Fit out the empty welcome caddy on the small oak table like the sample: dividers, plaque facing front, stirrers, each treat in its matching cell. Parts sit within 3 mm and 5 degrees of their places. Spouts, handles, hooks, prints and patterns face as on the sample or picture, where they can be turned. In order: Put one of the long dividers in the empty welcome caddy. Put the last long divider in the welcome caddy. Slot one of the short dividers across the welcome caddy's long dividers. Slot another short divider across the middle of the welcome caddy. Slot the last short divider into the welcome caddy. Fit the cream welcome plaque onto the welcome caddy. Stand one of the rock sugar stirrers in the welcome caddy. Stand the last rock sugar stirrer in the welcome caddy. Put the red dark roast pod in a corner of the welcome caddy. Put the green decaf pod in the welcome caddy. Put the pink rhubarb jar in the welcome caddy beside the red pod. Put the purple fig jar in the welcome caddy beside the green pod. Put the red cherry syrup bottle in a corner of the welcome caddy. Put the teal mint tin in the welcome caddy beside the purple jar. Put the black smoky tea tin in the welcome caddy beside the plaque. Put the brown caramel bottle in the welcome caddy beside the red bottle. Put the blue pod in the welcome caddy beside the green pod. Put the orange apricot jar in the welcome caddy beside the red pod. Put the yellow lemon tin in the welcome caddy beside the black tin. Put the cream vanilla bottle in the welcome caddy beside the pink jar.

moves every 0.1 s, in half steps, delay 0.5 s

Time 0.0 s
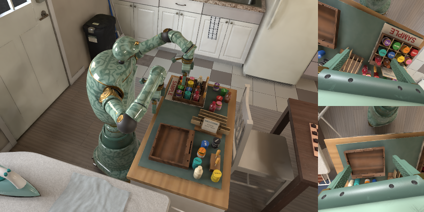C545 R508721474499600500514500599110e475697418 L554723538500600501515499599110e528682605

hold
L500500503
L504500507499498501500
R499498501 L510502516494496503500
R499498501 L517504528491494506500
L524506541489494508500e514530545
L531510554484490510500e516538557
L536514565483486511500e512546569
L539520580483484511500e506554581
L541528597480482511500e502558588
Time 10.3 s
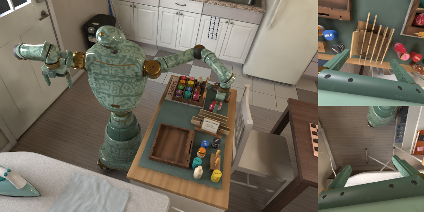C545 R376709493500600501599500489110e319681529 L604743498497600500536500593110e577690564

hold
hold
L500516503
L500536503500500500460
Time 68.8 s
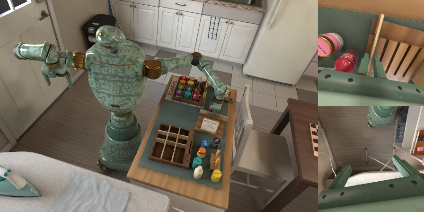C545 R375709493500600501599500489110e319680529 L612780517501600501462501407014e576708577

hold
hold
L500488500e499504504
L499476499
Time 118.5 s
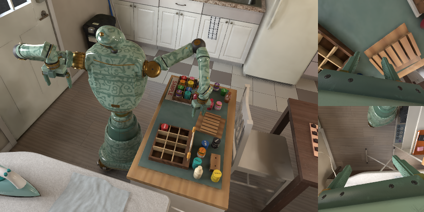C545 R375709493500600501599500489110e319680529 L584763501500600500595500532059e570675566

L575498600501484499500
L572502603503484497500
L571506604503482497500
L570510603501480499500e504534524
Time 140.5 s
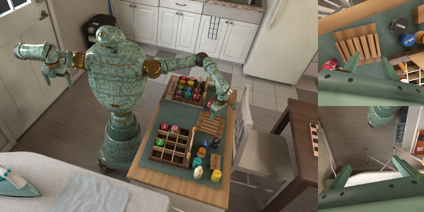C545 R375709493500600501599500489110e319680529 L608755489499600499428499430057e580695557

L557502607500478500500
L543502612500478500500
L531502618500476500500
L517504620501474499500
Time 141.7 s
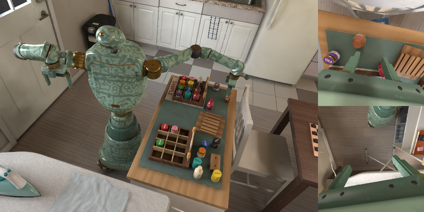C545 R375709493500600501599500489110e319680529 L639757556500600499472499404057e571695583

L482538559501474501500
L491532531501486501500
L498522513500494500500
L500510503
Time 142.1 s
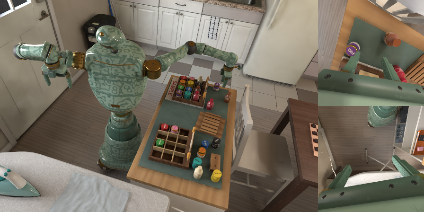C545 R375709493500600501599500489110e319680529 L635761581500600498500498400057e563697595

L499502501
hold
hold
L501504499
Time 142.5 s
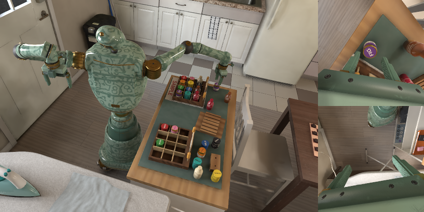C545 R375709493500600501599500489110e319680529 L632768592499600499516499401057e561701598

L503508500503500500500
L503516500
L503522500503498500496e507504493
L503526500503498500500
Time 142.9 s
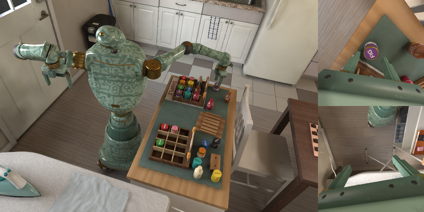C545 R375709493500600501599500489110e319680529 L632769592499600499517499401057e561701599

L501528501503500500496
L500524500
L500516500
hold
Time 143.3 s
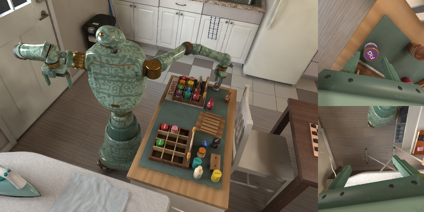C545 R375709493500600501599500489110e319680529 L632771592499600500517500401057e562702598

hold
L499498501500500500496
hold
L500500500500500500496
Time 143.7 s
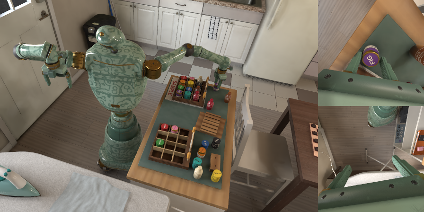C545 R375709493500600501599500489110e319680529 L632777592499600501517502401049e563704597

hold
hold
L500500500500500500506
hold
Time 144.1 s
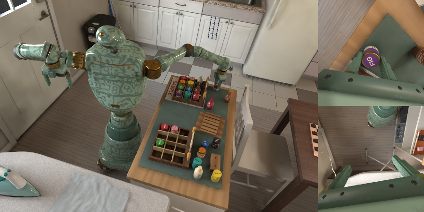C545 R375709493500600501599500489110e319680529 L632777592499600501517501401045e563704597

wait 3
L499500501
hold
hold
L500490497500502500500
L500478489500508500500
L502462467500520500500
L503452443500534500500
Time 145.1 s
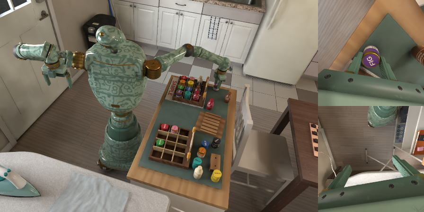C545 R375709493500600501599500489110e319680529 L632777592499600501517502401044e563704597

L507448415499548501500
L505450397499558501500
L503456385499558501500
L500462383500556503500
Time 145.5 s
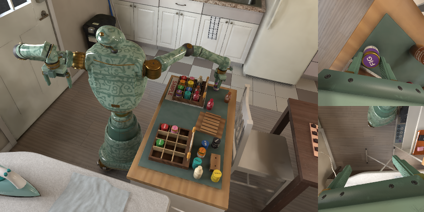C545 R376709493500600501599500489110e319680529 L632774591499600502513502401044e563702597

L494468380500552503500
L490474378499548501500
L486478380497544500500
L480482380499542501500
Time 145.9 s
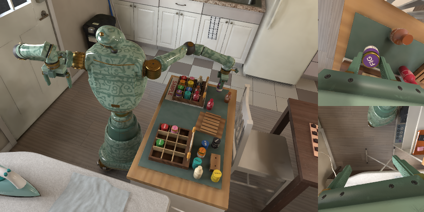C545 R376709493500600501599500489110e319680529 L634764572499600502476501403044e566697591

L474482380500540500500
L470484381500538500500
L463484382499536501500
L457484385499534501500
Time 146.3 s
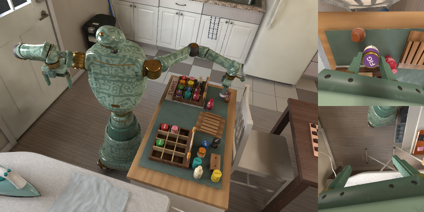C545 R376709493500600501599500489110e319680529 L632758546498600502442501419044e572695581

L452484388499532501500
L447486389499532501500
L440486390499532501500
L435486396500530500500
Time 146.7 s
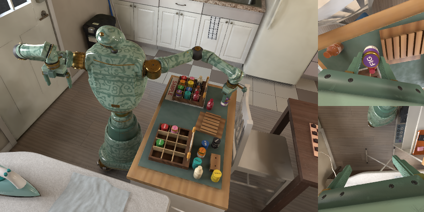C545 R375709493500600501599500489110e319680529 L627754520498600503421500439044e577695569

L430486400500530500500
L425486403499530501500
L420486407499530501500
L416488411499530501500
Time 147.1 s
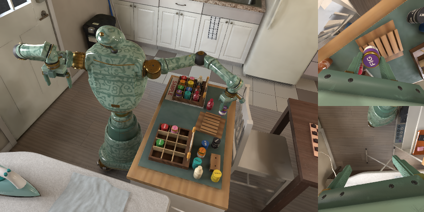C545 R375709493500600501599500489110e319680529 L616751496498600503408499461044e581697555

L409488416500530500500
L405486420500530500500
L400486427500532500500
L397488432499532501500e473520423
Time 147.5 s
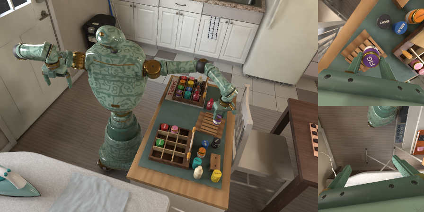C545 R375709493500600501599500489110e319680529 L601748474498600503402499482044e582703539

L393492437499534501500e471500430
L389494444499536501500e470490435
L387506454500538500500e469494443
L389518461500538500500e467504446
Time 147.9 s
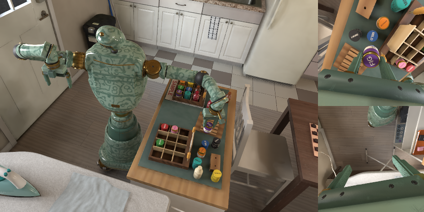C545 R375709493500600501599500489110e319680529 L582746456499600503400499504044e578715521

L387530468499540501500
L387540476499542501500
L387546485500546500500
L390550490501548501500
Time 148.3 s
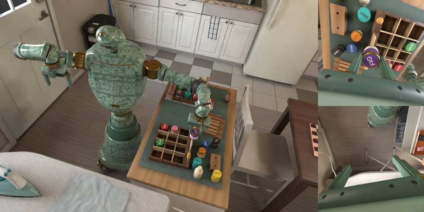C545 R375709493500600501599500489110e319680529 L559745443500600503405499530044e572714506

L402550495500544503500
L422546498499538501500
L448536501499526501500
L472522503500514500500
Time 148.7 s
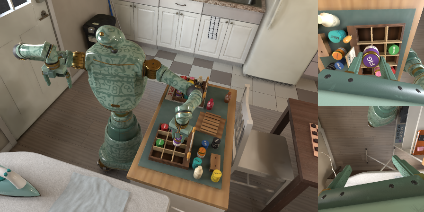C545 R375709493500600501599500489110e319680529 L535752436501600503418499558044e564719495

L489510503500506500500
hold
hold
hold
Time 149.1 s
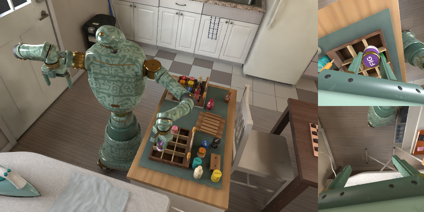C545 R375709493500600501599500489110e319680529 L515763435501600503440498580044e556727489

hold
hold
hold
L501498501
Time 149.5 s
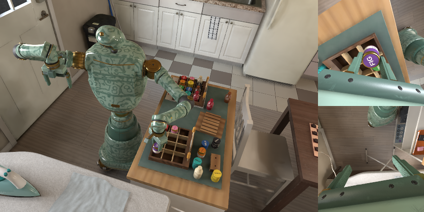C545 R375709493500600501599500489110e319680529 L513765435501600503443498582044e555728489

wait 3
L501500499
L503502500497500500500
L503506500
L503512500497498500500
L501526499
L500536500
L499540501
L500536503
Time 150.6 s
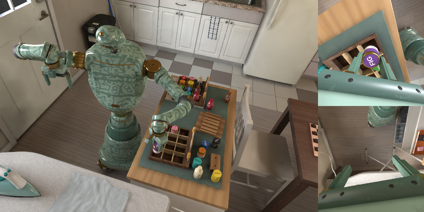C545 R375709492500600501599500489110e319680529 L513765435501600502443499582044e556729489

L500524503
L500512500
L500504500
hold
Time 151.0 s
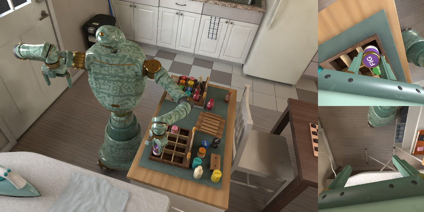C545 R375709493500600501599500489110e319680529 L514771434501600501442500582044e555734491

hold
hold
L499500501500500500510
L499500501500500500507
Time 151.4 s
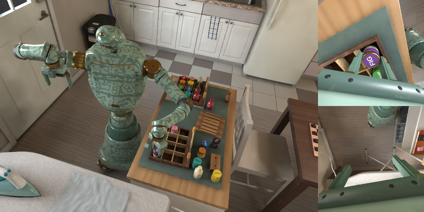C545 R375709493500600501599500489110e319680529 L514776434501600501442500582044e555736491

hold
hold
L501498501
L501488501
L503476503
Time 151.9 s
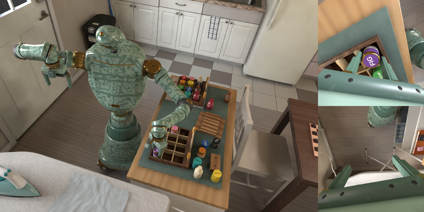C545 R375709493500600501599500489110e319680529 L513776435501600501442500582051e555736491

L511466511500494500500
L525460526500486500500
L548464546500474500500
L564474563501466501496
L577482576500458503500
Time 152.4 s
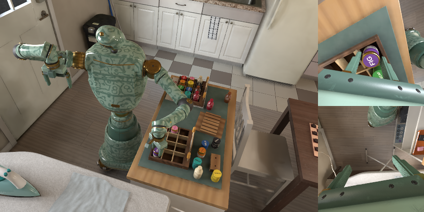C545 R375709493500600501599500489110e319680529 L514775435501600501443500582051e555734491

L584488583501454501496
L585490584501452501496
L587490586501452501496
L587490586501454501496
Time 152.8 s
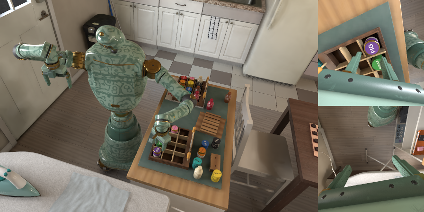C545 R375709492500600501599500489110e319680529 L521768442501600501432500573051e565728499

L588490584501454501496
L587490583500452500496
L587490583500452500500e495422609
L585490584501454501500e485436604
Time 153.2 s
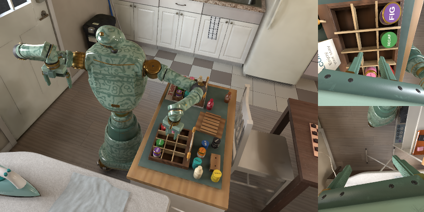C545 R375709493500600501599500489110e319680529 L538765459500600500412499547042e579716522

L585490584501454501500e478446597
L585490584501454499500e474458587
L587490583501454499500
L587490583501454501500
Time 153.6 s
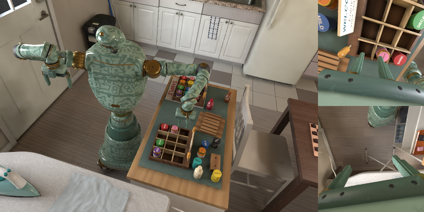C545 R375709493500600501599500489110e319680529 L557763477499600500401499513035e581697548

L587490583501454501500
L585490584501454499500
L585490584501454499500
L584492583501454499500
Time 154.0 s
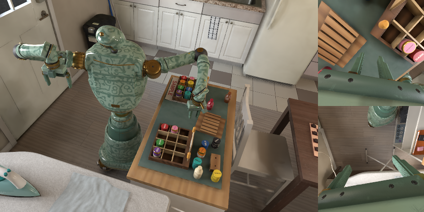C545 R375709493500600501599500489110e319680529 L575761495499600500402499479035e576688567

L583494579501456499500
L570500566501462499500
L552508550501472499500
L531512531500484500500
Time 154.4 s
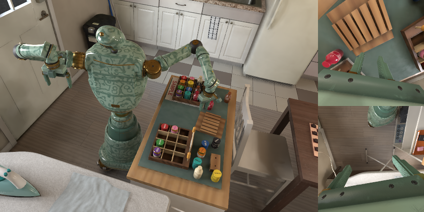C545 R375709493500600501599500489110e319680529 L593759513498600500415498447035e569684579

L514510514500492500500
L504506504
hold
hold
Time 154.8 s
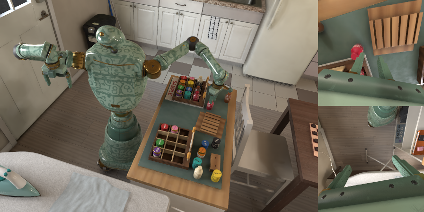C545 R375709493500600501599500489110e319680529 L609759529498600500435499424035e567683583

hold
hold
hold
L499500499
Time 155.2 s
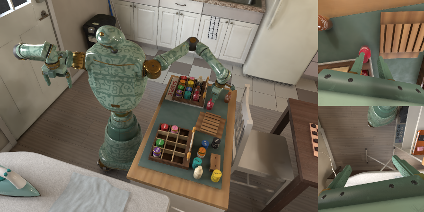C545 R375709493500600501599500489110e319680529 L612761532498600500440498420035e567684584

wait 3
L497500511501500499500
L494500520
L493500527501498499500
L491504528501498499500
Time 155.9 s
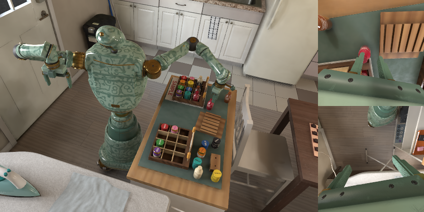C545 R375709493500600501599500489110e319680529 L612761531498600500439499420035e567684584

L493506524
L496504516501500499500
L498502510
hold
hold
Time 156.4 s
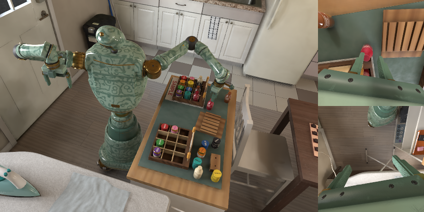C545 R375709493500600501599500489110e319680529 L611761536499600501440500420035e564683587

hold
L499504499
L499510499500500500496
L500520500
